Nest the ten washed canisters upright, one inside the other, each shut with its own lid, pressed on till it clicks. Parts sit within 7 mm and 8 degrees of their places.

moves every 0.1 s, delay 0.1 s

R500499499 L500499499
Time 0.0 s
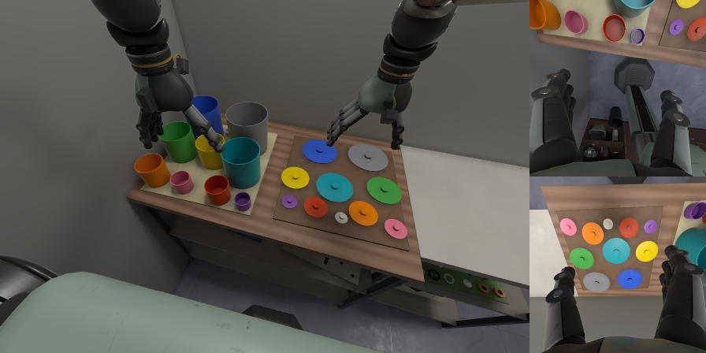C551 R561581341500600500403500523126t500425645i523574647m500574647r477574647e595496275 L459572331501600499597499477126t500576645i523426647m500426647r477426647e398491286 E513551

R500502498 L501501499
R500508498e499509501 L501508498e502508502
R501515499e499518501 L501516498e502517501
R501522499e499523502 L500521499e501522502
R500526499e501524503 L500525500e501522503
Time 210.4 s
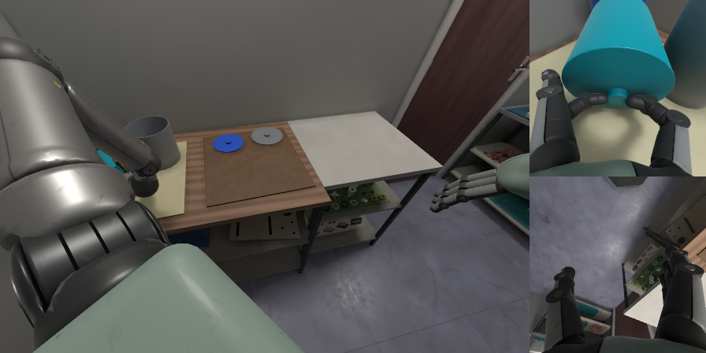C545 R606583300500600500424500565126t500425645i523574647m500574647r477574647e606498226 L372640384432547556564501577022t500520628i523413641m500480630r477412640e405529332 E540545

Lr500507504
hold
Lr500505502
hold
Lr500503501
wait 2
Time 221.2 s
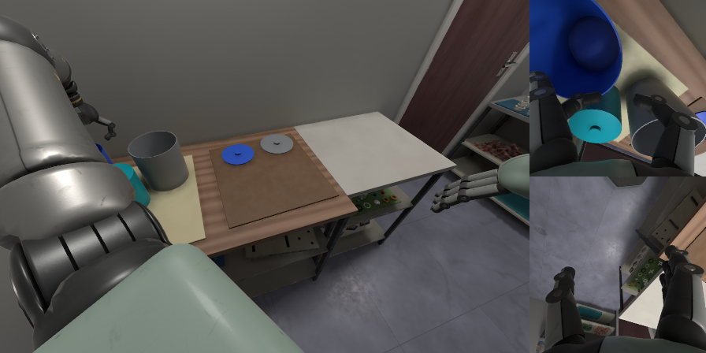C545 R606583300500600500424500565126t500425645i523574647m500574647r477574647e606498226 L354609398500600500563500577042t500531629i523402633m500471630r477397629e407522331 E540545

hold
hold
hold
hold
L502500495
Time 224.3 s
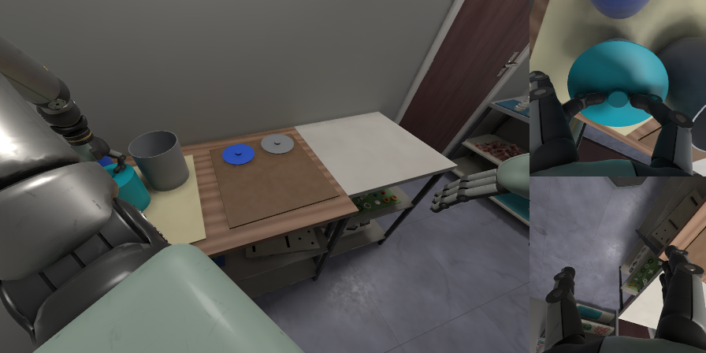C545 R606583300500600500424500565126t500425645i523574647m500574647r477574647e607498226 L374620367500600500558500582032t500526629i523402633m500476630r477397629e407498311 E540545

Lm500504501
Lt500497501m500504501
Lm500504501
Lt500496501m500504501
Lt500496500m500499500
Lt500499500
Lt500496498i500497497m500509496r500502502
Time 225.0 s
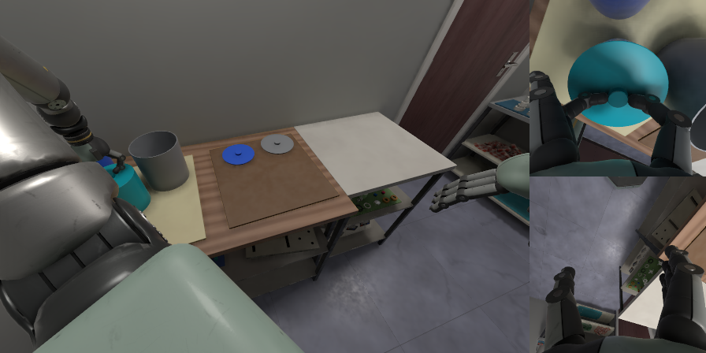C545 R606583301500600500424500565126t500425645i523574647m500574647r477574647e606498226 L374620367500600500558500582026t500523629i523402633m500479630r477397629e407499312 E540545

Lt500491496i500499500m500518492r500506505
Lt500487494i500503502m500524487
Li500505504m500522488r500506505
Lt500487494i500506505m500522488r500506505
Li500507505r500506505
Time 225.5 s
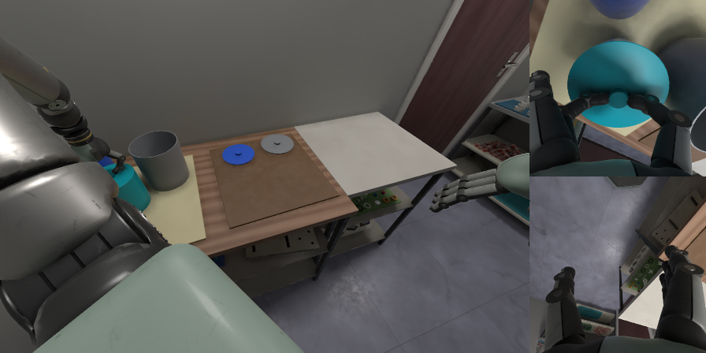C545 R606583301500600500424500565126t500425645i523574647m500574647r477574647e606498226 L374620367500600500558500582022t500521628i523405636m500482629r477403634e407499312 E540545

Li500505503r500507505
hold
Li500504502
Li500505503r500503502
Li500506503r500503502
hold
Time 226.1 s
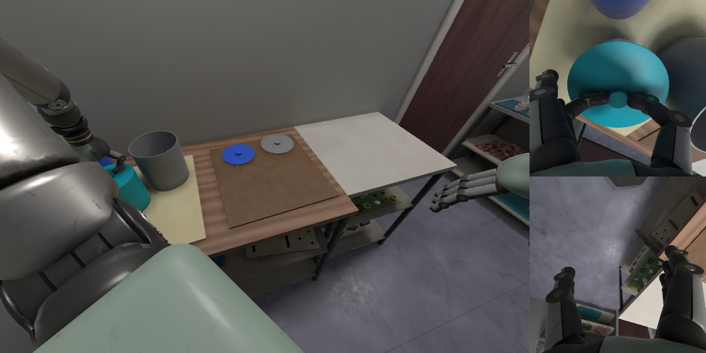C545 R606583301500600500424500565126t500425645i523574647m500574647r477574647e606498226 L374620367500600500558500582022t500521628i523414641m500481629r477411640e407499312 E540545

Li500504502r500501500
Li500504502
hold
Li500503501r500503502
Lr500505503
L501500498
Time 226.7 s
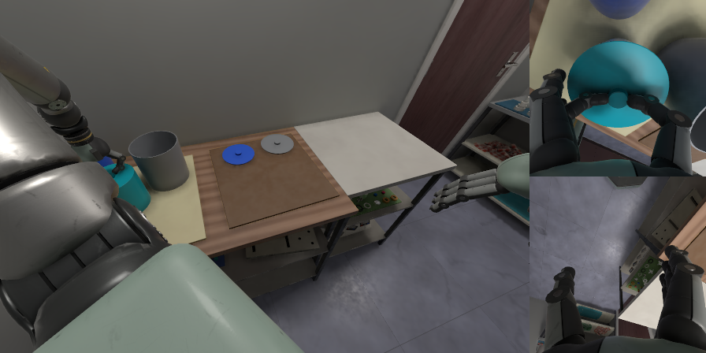C545 R606583301500600500424500565126t500425645i523574647m500574647r477574647e606498226 L374620367500600500558500582022t500521628i523421645m500481629r477414641e407499312 E540545

L501499498r500501501
L501497498
L501494498
L501492499r500497498
L500489499t500487493m500523486r500496497
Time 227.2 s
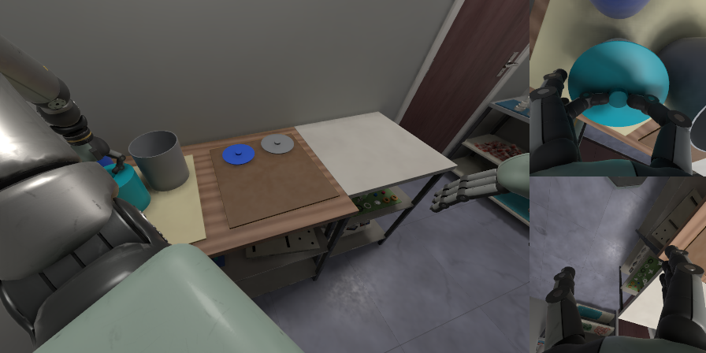C545 R606583300500600499424501565126t500425645i523574647m500574647r477574647e607498226 L375620366500600500558500582022t500521628i523422645m500482630r477417644e408498311 E540545

L500488499
L500489498r500501500
L500488498r500504502
L500490498
Lm500522485r500504502
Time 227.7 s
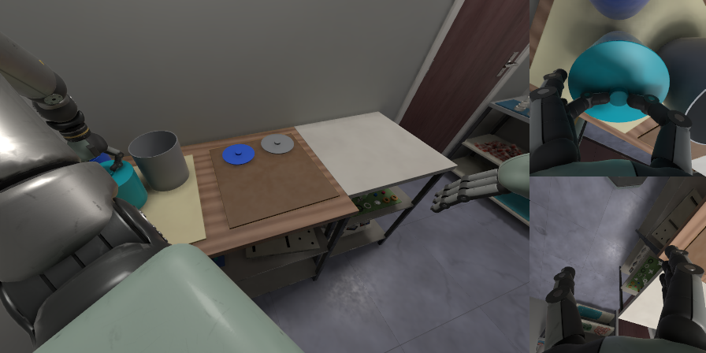C545 R606583300500600499424501565126t500425645i523574647m500574647r477574647e607498225 L375616366500600500558500582022t500521629i523422645m500482631r477415642e409496309 E540545

hold
L500496499
Lt500484492m500525484r500503501
hold
hold
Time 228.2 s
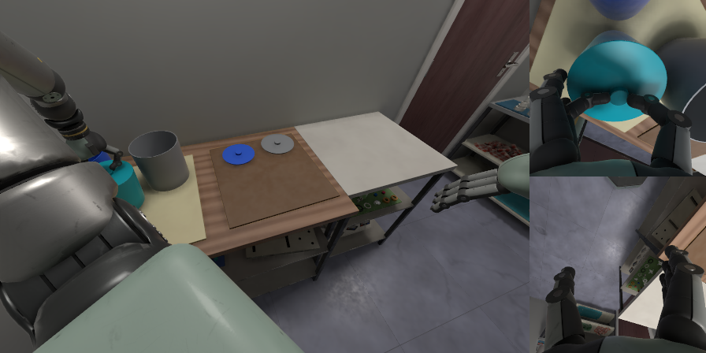C545 R606583300500600499424501565126t500425645i523574647m500574647r477574647e607498225 L375615366500600500558500582021t500522629i523422645m500483631r477420644e409496309 E540545

hold
hold
hold
hold
hold
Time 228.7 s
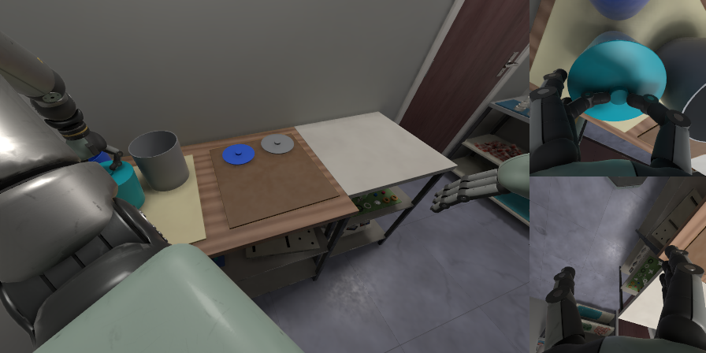C545 R606583300500600499424501565126t500425645i523574647m500574647r477574647e607498225 L375615366500600500558500582021t500521630i523422645m500483632r477422645e409496309 E540545

hold
L500495498
L500494498
L500493498
L501493498
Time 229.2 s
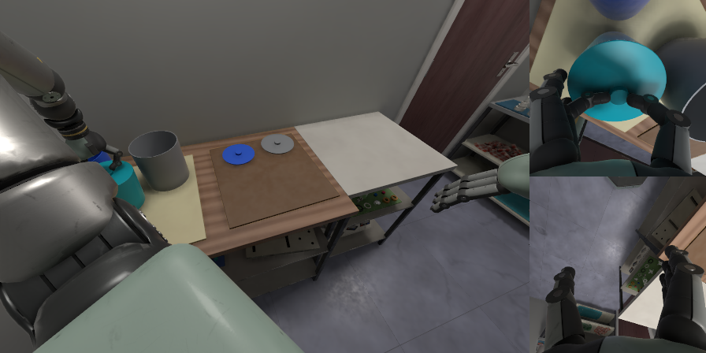C545 R606583300500600499424501565126t500425645i523574647m500574647r477574647e607498225 L375615366500600500558500582021t500521630i523422645m500483632r477422645e409496309 E540545

L501493498t500483490m500525482r500501500
hold
L500494498
L500494498
L500494498
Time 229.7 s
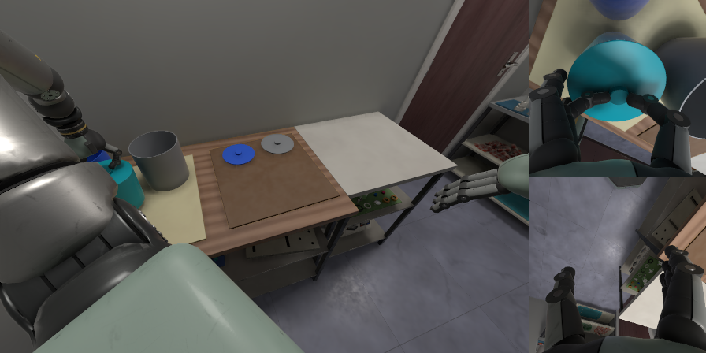C545 R606583300500600499424501565126t500425645i523574647m500574647r477574647e607498225 L375614366500600500558500582021t500521630i523422645m500483632r477423645e410495308 E540545

hold
hold
hold
hold
hold
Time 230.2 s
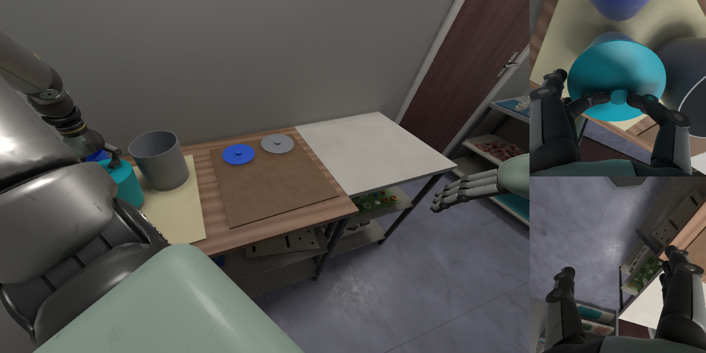C545 R606583300500600499424501565126t500425645i523574647m500574647r477574647e607498226 L375613366500600500558500582021t500521630i523422645m500483632r477423645e410495308 E540545

L501497498
hold
L500497498
L500497499
hold
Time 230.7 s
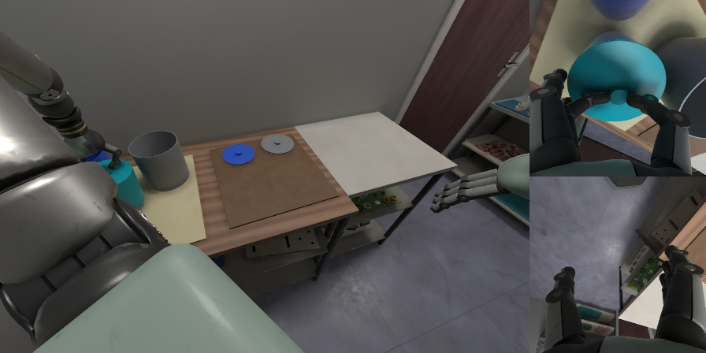C545 R606583300500600499424501565126t500425645i523574647m500574647r477574647e607498226 L375614366500600500558500582021t500521630i523422645m500483632r477423645e410495309 E540545

hold
L500497498
hold
hold
L501497498
hold
